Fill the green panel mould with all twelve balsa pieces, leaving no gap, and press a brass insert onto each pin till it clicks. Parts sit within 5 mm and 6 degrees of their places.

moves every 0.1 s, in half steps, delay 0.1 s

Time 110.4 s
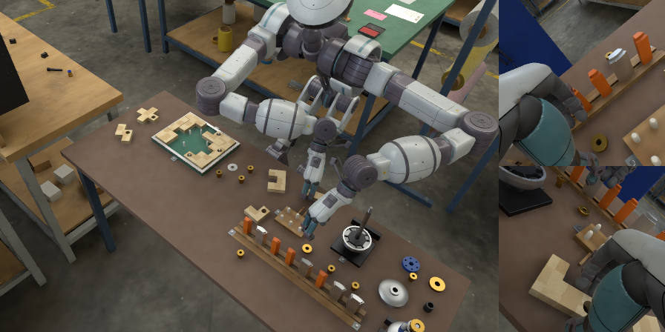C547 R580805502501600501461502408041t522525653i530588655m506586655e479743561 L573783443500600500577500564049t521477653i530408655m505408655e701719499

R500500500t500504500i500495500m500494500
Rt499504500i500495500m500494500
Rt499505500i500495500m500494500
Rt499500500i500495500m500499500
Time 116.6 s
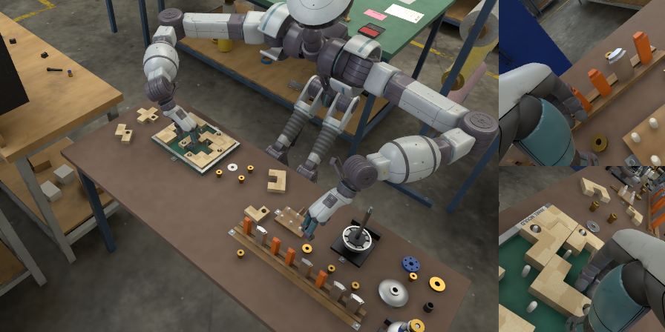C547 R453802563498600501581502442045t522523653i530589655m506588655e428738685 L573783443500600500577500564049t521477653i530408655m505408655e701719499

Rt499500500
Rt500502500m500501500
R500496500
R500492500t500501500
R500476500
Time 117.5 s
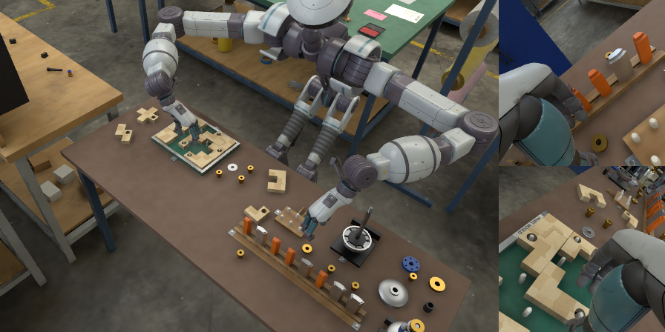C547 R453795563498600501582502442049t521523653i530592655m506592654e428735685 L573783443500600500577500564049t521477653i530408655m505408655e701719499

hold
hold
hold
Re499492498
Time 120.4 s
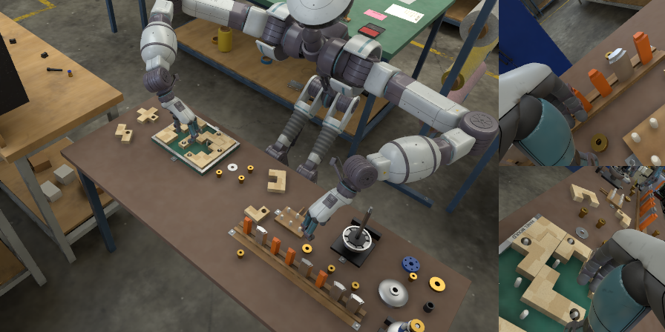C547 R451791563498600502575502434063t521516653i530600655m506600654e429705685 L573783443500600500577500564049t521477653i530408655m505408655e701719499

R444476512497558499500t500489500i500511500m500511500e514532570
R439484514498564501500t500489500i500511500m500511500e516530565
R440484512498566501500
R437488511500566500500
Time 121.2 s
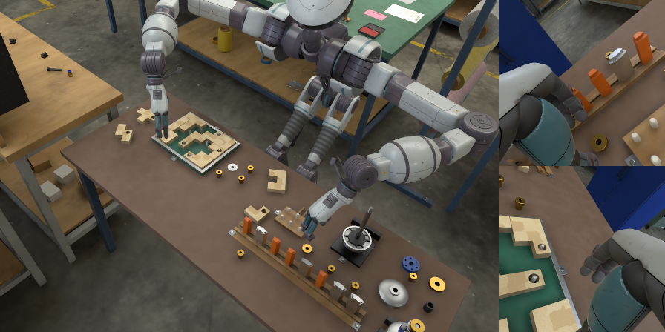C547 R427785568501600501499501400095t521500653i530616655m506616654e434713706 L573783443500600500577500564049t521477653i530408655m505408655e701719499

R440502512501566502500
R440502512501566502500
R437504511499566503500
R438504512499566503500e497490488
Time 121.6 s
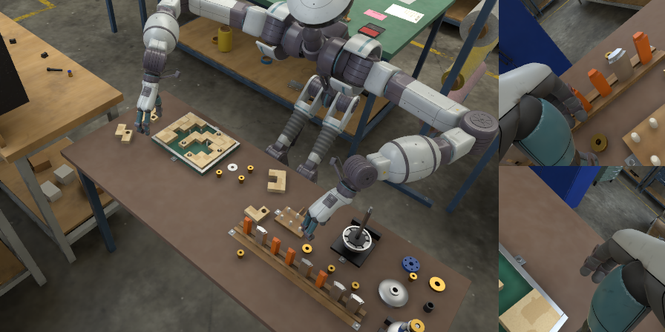C547 R415785570502600501455502411095t521500653i530616655m506616654e434714707 L573783443500600500577500564049t521477653i530408655m505408655e701719499

R438506512501566502500
R437508511501566502500
R439512510502566504500
R438516512502566504500
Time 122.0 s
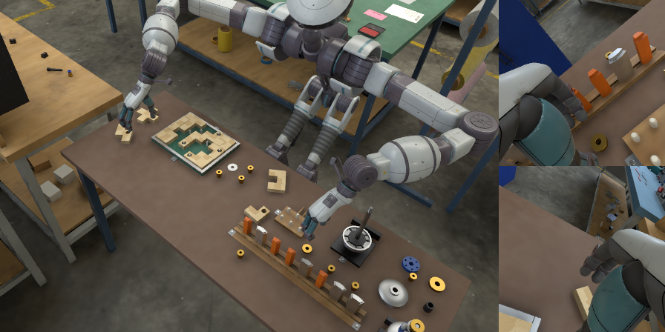C547 R402787572502600499420501440095t521500653i530616655m506616654e433713703 L573783443500600500577500564049t521477653i530408655m505408655e701720499

R440518512503566501500e483488449
R444522510503562501500e483486442
R451524507503554503500
R460532508503544503500
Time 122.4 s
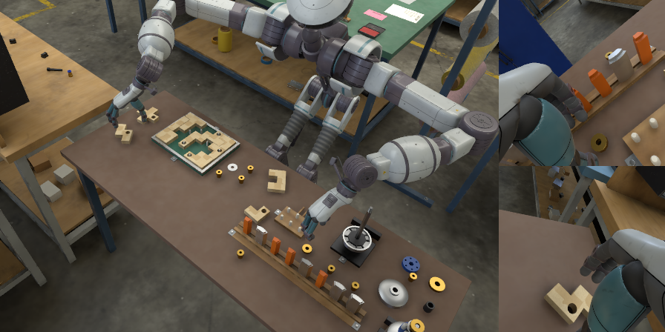C547 R390790575502600499402502480095t521500653i530616655m506616654e430711693 L573783443500600500577500564049t521477653i530408655m505408655e701719499

R468534507503534501500
R480532504503522501500
R490526502503512501500
hold
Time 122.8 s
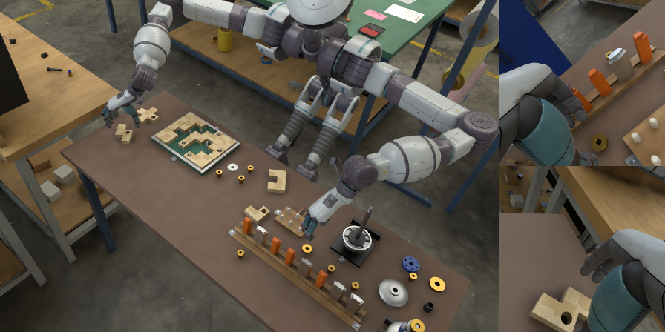C547 R385797576501600499400501502095t521500653i530616655m506616654e428712687 L573783443500600500577500564049t521477653i530408655m505408655e701719499

R500504500
hold
hold
R500512500t500504500i500497500m500496500
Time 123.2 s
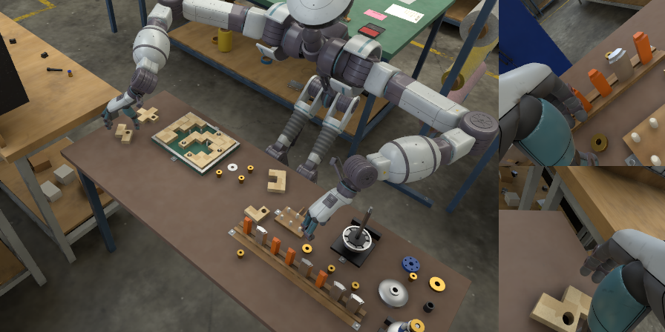C547 R384798576501600500400501503095t521500653i530616655m506616654e428712687 L573783443500600500577500564049t521477653i530408655m505408655e701719499

R500524500t500505500i500495500m500495500
R500534500t500505500i500495500m500495500e498506496
R500532500498500501500t500505500i500495500m500495500e498506496
R500526500t500505500i500495500m500495500e499504498
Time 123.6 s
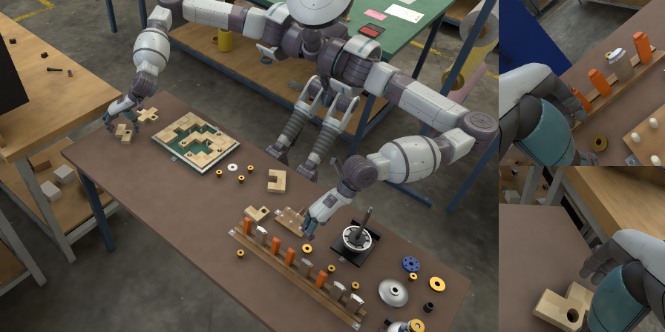C547 R384803576501600500400501503084t521506653i530610655m506610654e428714685 L573783443500600500577500564049t521477653i530408655m505408655e701719499

R500518500t500505500i500495500m500495500e499502498
Rt500505500i500495500m500495500
Rt500504500i500495500m500495500
Rt500504500i500495500m500495500
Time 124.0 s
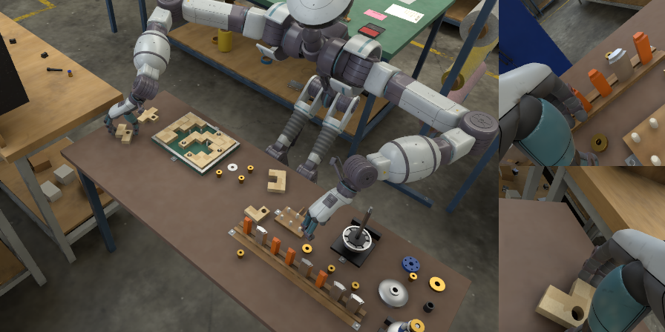C547 R384806576501600499400501503071t521512653i530603655m506603654e427714685 L573783443500600500577500564049t521477653i530408655m505408655e701719499

Rt500504500i500495500m500495500
Rt500504500i500495500m500495500
Rt500501500i500499500m500501500
Rt500506500i500498500m500499500
Rt500511499i500495499m500498499
Rt501514499i500492499m500496499
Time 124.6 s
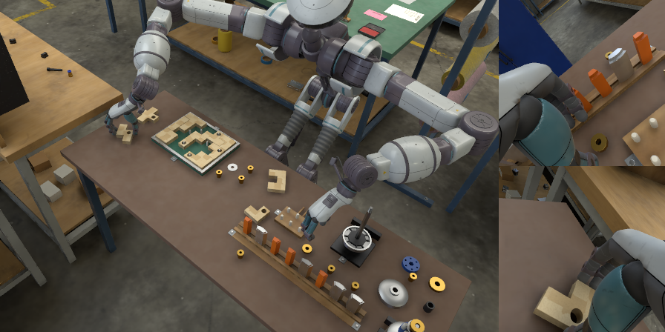C547 R384805576501600499400501503065t521514653i530600655m506600654e427714685 L573783443500600500577500564049t521477653i530408655m505408655e701719499

Rt501512499m500496499e500494496
Rt501513499i499490499m500494499e501478491
Re501464487
Re502456484
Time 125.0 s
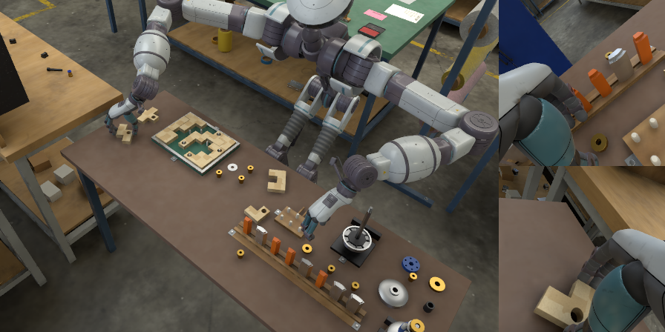C547 R384806576501600499400501502064t521515653i530599654m506599654e427710684 L573783443500600500577500564049t521477653i530408655m505408655e701719499

Re502456480
R500500500e503452477
Re505450474
Re506448472
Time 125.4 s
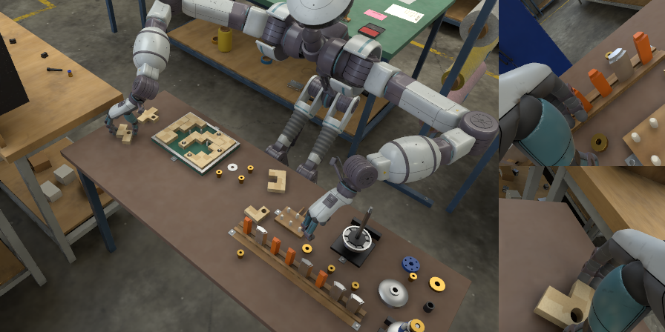C547 R385806576501600499400501502064t522515653i529599654m506599654e428701679 L573783443500600500577500564049t521477653i530408655m505408655e701719499

Re507450469
Re506460478
hold
hold
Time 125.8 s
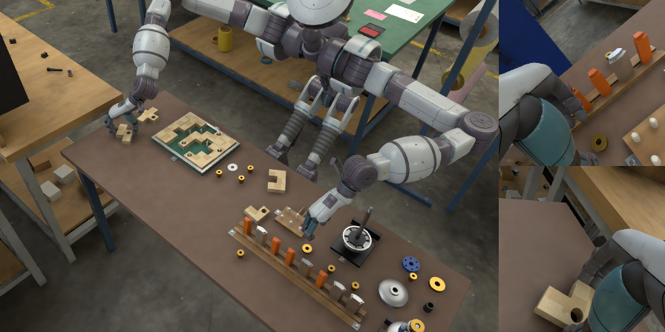C547 R385806576501600499400501503064t522515653i529599654m506599654e429693675 L573783443500600500577500564049t521477653i530408655m505408655e701719499

hold
R500488500
R502474499500498500500e501506519
R508452499500490500500e503520549
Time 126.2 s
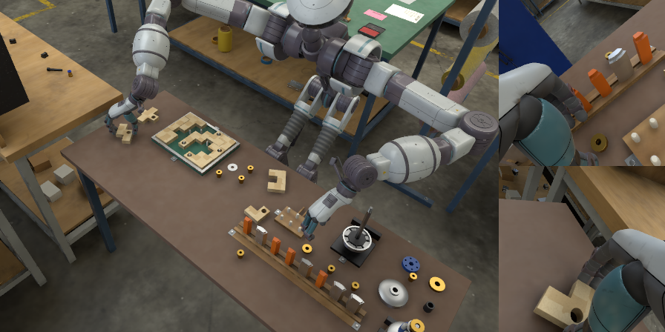C547 R384803576501600499400501502064t522515653i529599654m506599654e429693677 L573783443500600500577500564049t521477653i530408655m505408655e701719499

R519440503500478500500t499514499i500491500e504538574
R530440505500460500500e509552596
R539450506497446499500e513568601
R545464505497438499500e518576601
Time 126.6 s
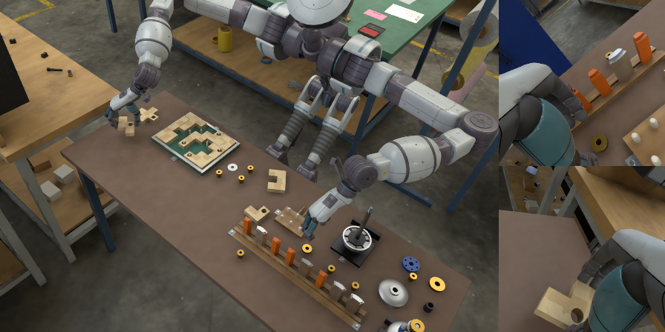C547 R390792576501600500402501478064t520515653i530599655m506599654e431703693 L573783443500600500577500564049t521477653i530408655m505408655e701719499

R545470505497434499500e520568587
R548478506500434500500e521560578
R547480504499434498500
R550486505497434499500
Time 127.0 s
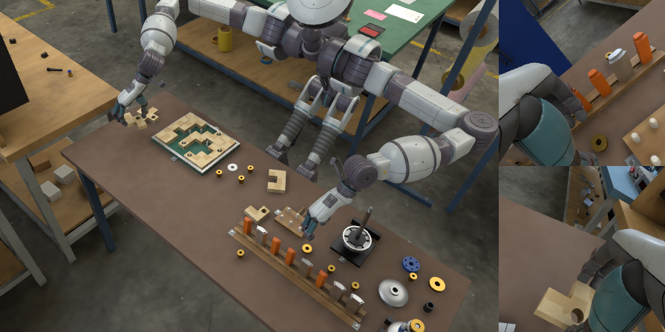C547 R399787577500600500422500438064t520515653i530599655m506599654e435715708 L573783443500600500577500564049t521477653i530408655m505408655e701719499

R549488504497434499500
R549490504497434499500
R548492502498432496500t502514499m500495500
R549494504498432496500
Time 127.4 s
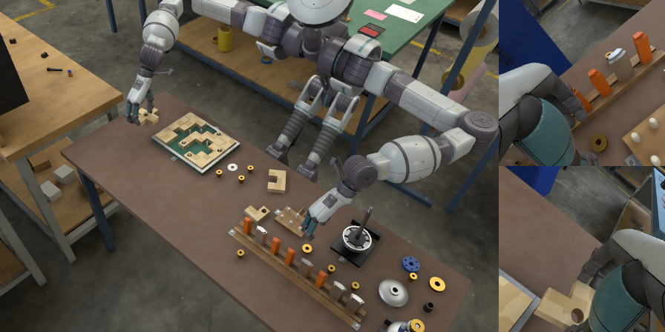C547 R409784578500600499458499409064t520515653i530599655m506599654e438717716 L573783443500600500577500564049t521477653i530408655m505408655e701719499

R549494504499434498500
R549496504499434498500
R549496504499434498500
R548498502498432496500e491492484 Le500502500
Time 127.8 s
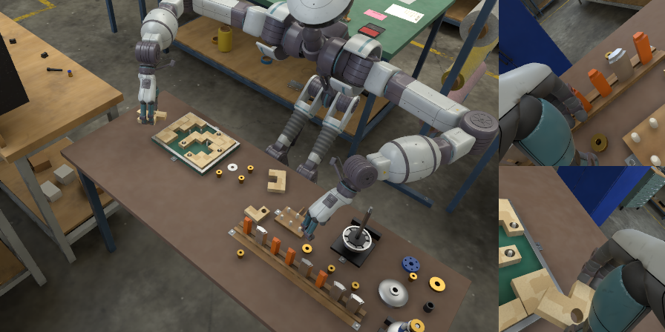C547 R419783579500600499502499400064t521515653i530599655m505599655e439718716 L573783443500600500577500564049t521477653i530408655m505408655e701719499

R549500504501434497500e491488478
R548498502501434497500e485488469
R551500503501434497500e483492464
R548500502501432497500e481490458
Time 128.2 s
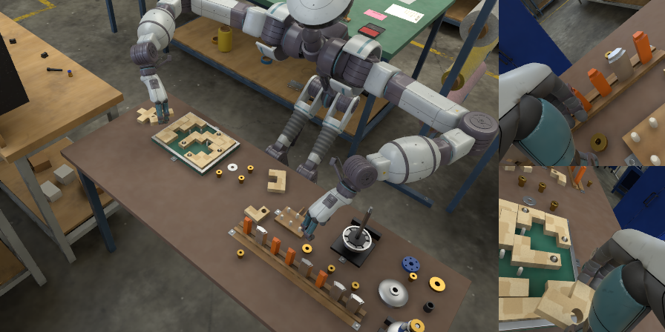C547 R428782580500600499546499411064t521515653i530599655m505599655e436717712 L573783443500600500577500564049t521477653i530408655m505408655e701720499

R549502504501434497500e480488452
R549504504501434497500 Le498496501
R549504504502434499500
R548504502502434499500
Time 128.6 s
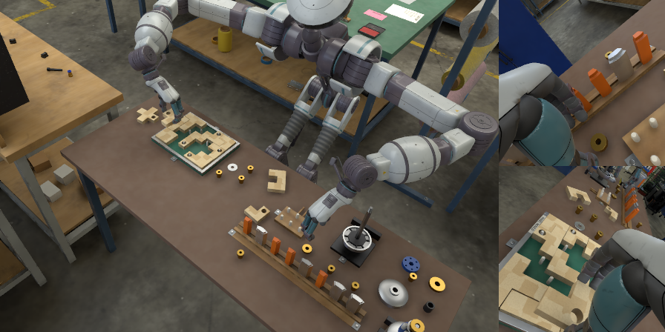C547 R438783581500600499580499441064t521515653i530599655m505599655e433714703 L573782443500600499577500564049t521477653i530408655m505408655e701719499

R549508504502434499500
R548508502502434499500
R549508504502434499500
R549508504502434499500e484488435
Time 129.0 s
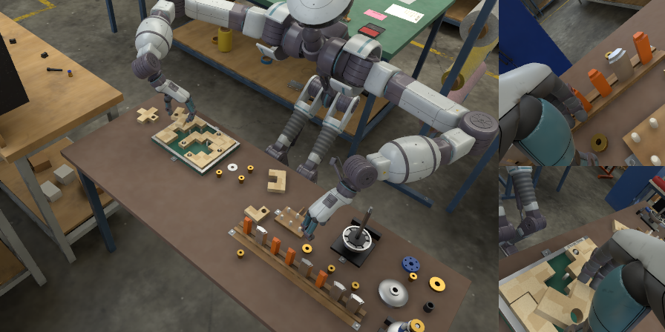C547 R447784582500600499598499482064t521515653i530599655m505599655e429714692 L573783443500600500577500564049t521477653i530408655m505408655e701719499

R549510504502434499500
R549512504503434501500
R550514501503434501500
R551518503503434501500e489494427
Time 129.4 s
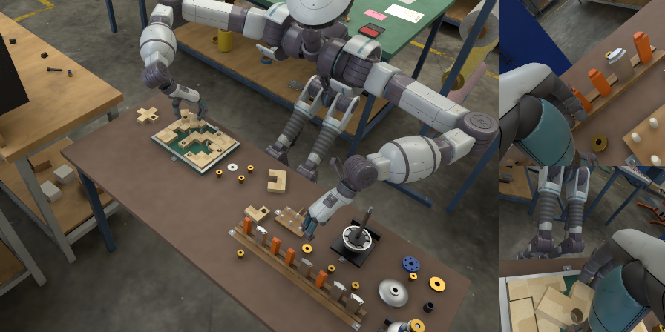C547 R457786583500600499596500528064t521515653i530599655m505599655e427712680 L573783443500600500577500564049t521477653i530408655m505408655e701720499

R547518504502434499500e492492432
R543520504500440500500e495490440
R540522503501448502500e497484441
R533524502501456502500e499486444
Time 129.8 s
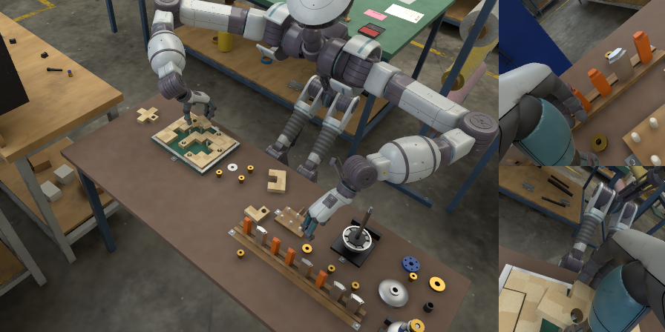C547 R466790584500600499576500565064t521515653i530599655m505599655e425710668 L573783443500600500577500564049t521477653i530408655m505408655e701720499

R524522501503466501500e499494455
R516524502502478499500e499506470
R509520501500488500500
R503512501
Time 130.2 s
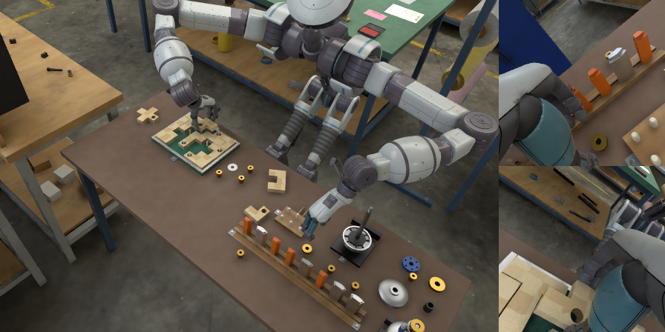C547 R470795584500600499563500577064t521515653i530599655m505599655e425710662 L573783443500600500577500564049t521477653i530408655m505408655e701719499

hold
hold
hold
R502506499
R502514499501498502500
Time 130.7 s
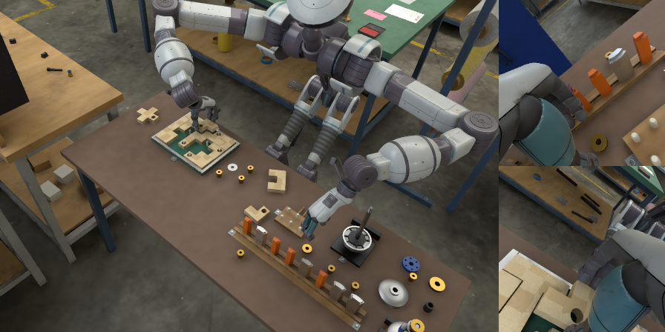C547 R470795584500600499563500578064t521515653i530599655m505599655e425711662 L573783443500600500577500564049t521477653i530408655m505408655e701719499

R502518499
R502514499
R500508500500502500500
R498504501500504500500
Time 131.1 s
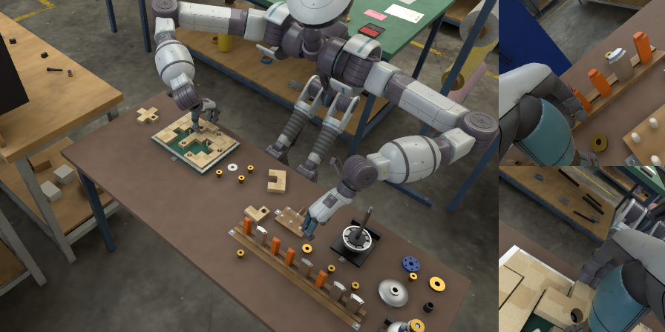C547 R470798584499600500562501578064t521515653i530599655m505599655e425712660 L573783443500600500577500564049t521477653i530408655m505408655e701719499

R498502501
hold
hold
Rt500511499i500494499m500496499
Rt500504500i500498500m500499500
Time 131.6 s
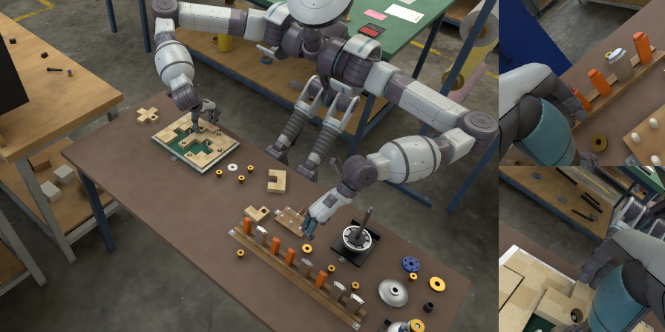C547 R470799584499600500564501577064t521515653i530599655m505599655e425712661 L573783443500600500577500564049t521477653i530408655m505408655e701719499

Rt500499500i500501500m500501500
hold
Rt500499500i500501500m500501500
Ri500501500m500501500
Rt500497500i500503500m500503500
Rt500494500i500507500m500507500
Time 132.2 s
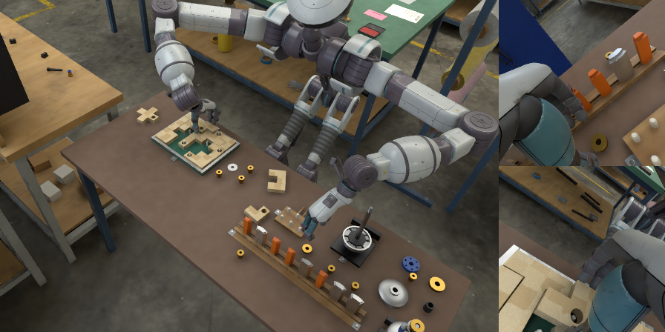C547 R470799584499600500564501577069t521512653i530602655m505602655e425712661 L573783443500600500577500564049t521477653i530408655m505408655e701719499

R500498500t500496500
R500494500
R500490500
R500488500
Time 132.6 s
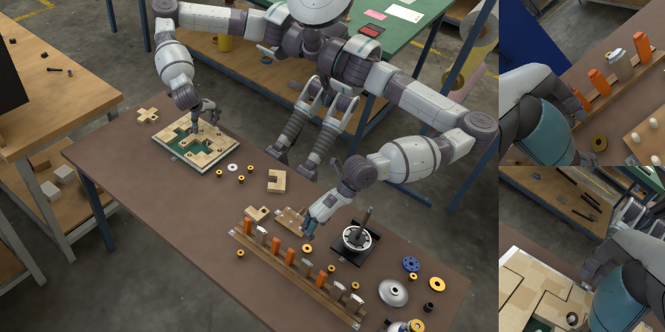C547 R470798584499600500564501577079t521508653i530608655m505608655e425712661 L573783443500600500577500564049t521477653i530408655m505408655e701719499

hold
hold
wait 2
R500498500
R500494500
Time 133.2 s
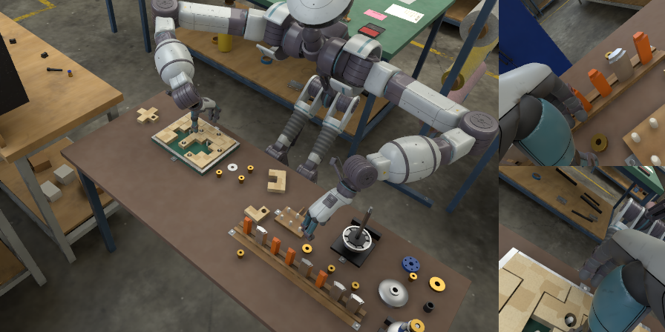C547 R470797584499600500564501577079t521508653i530608655m505608655e425712661 L573783443500600500577500564049t521477653i530408655m505408655e701719499

R500490500
hold
hold
hold
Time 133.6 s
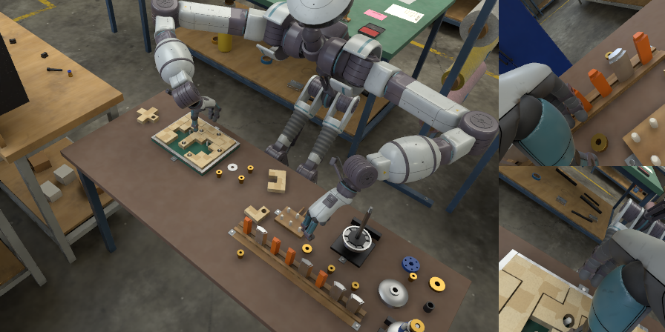C547 R470795584499600500564501577079t521508653i530608655m505608655e425711662 L573783443500600500577500564049t521477653i530408655m505408655e701719499

R500500500e502488499
Re504470490
Re506450489
Re509442481
Re510442483
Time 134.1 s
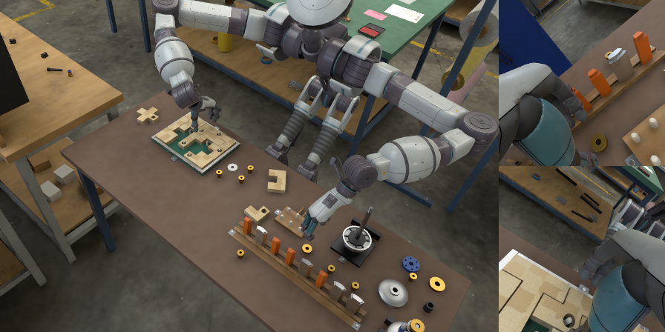C547 R470795584499600500564501577079t521508653i530608655m505608655e426703659 L573783443500600500577500564049t521477653i530408655m505408655e701720499

Re512440482
R500500500e515438479
Re517438473
Re519438473
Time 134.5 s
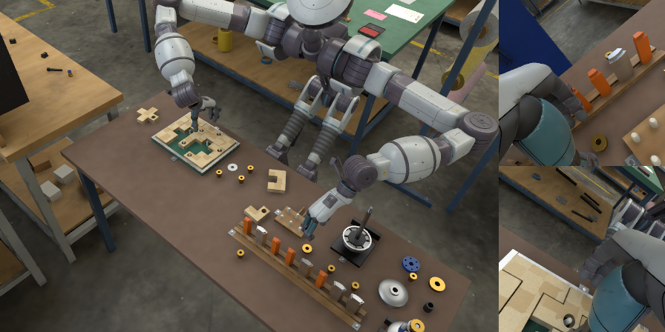C547 R470796584499600500564501577079t521508653i530608655m505608655e429691655 L573783443500600500577500564049t521477653i530408655m505408655e701720499

Re523434471
Re526434468
R500498500e525442470
Re518460480
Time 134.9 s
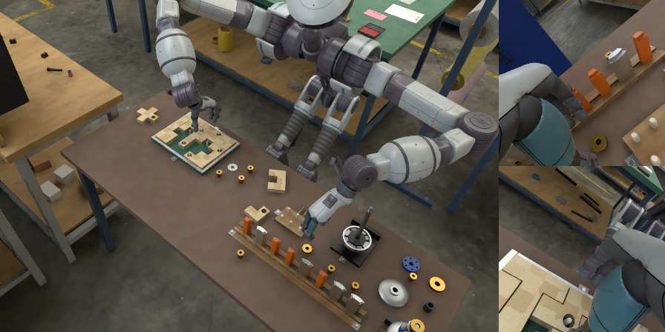C547 R470796584499600500564501577079t521508653i530608655m505608655e434678649 L573783443500600500577500564049t521477653i530408655m505408655e701720499

hold
hold
hold
R504492498t500497500i500503500m500503500
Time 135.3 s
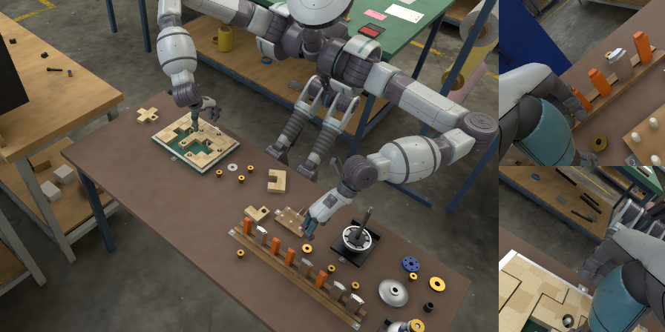C547 R470795584499600500564501577079t521508653i530608655m505608655e435676648 L573783443500600500577500564049t521477653i530408655m505408655e701720499

R508482494500502500500t500494500i500506500m500506500e495508513
R523472482500508500500t500493500i500507500m500507500e487526516
R538470471500516500500e481544512
R557472455500522500500e480554498
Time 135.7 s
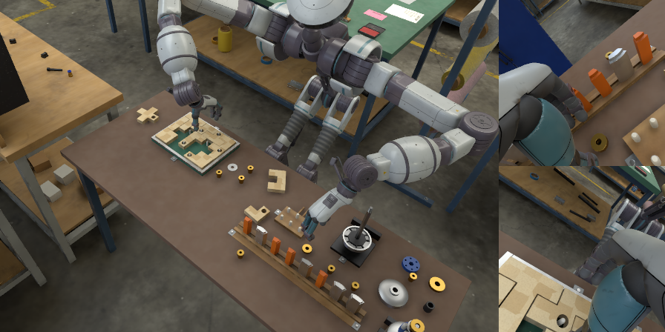C547 R473791582499600500566501575092t521502653i530614655m505614655e433681650 L573783443500600500577500564049t521477653i530408655m505408655e701720499

R572474443500528500500e480564482
R583480433499532498500e482570471
R588484429499532498500e484572461
R590490430499534498500e495546450
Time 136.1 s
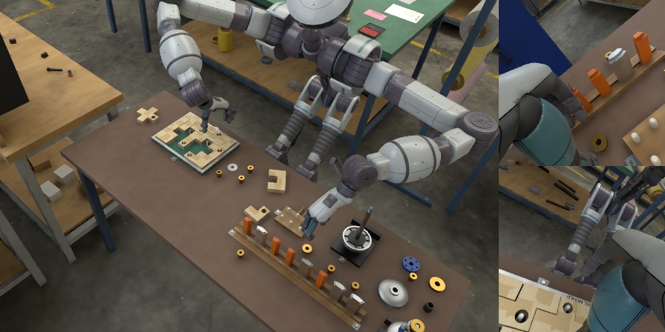C547 R488786571499600500580501561094t521500653i530615655m505615655e429693644 L573783443500600500577500564049t521477653i530408655m505408655e701720499

R590494430499534498500e506514441
R592496430497534497500e515496436
R591500428497534497500e518496432
R591502428497534497500e521492431
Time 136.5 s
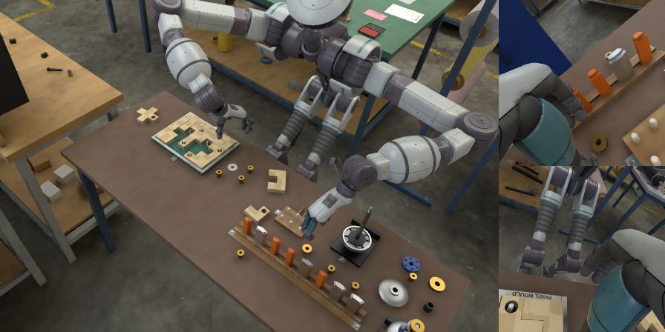C547 R506785557499600501591501541094t521500653i530615655m505615655e432694630 L573783443500600500577500564049t521477653i530408655m505408655e701720499

R590506429499534498500e524492427
R590508429497534499500e529488428
R590512429497534499500e529490430
R588518431497532499500e536490425
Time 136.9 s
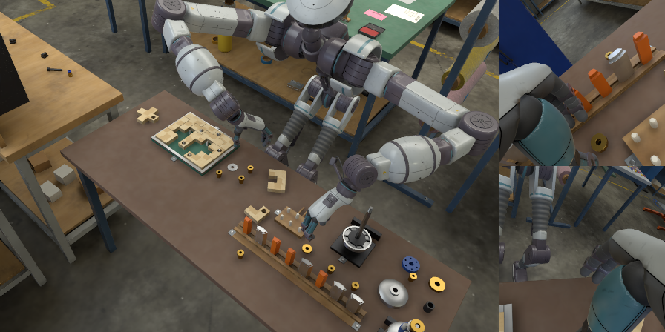C547 R524786543499600501598501518094t521500653i530615655m505615655e438691615 L573783443500600500577500564049t521477653i530408655m505408655e701720499

R587522432497532497500e541486425
R578528438497530497500e542488429
R567530447497526499500
R551534460497520499500
